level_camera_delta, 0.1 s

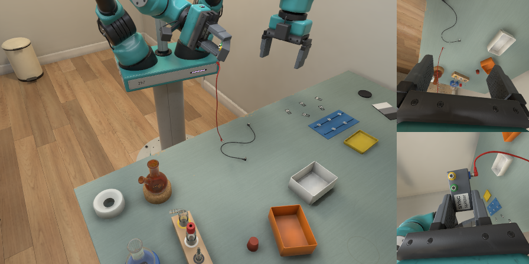R 53 286 652, 73 32 -60, -38 92 3, 31. L 226 346 699, -8 99 -11, 76 -1 -66, 94. Camera 659, 0 66 75, 100 1 0

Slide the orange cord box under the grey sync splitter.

R495504494494501519470 L510526471496525484500
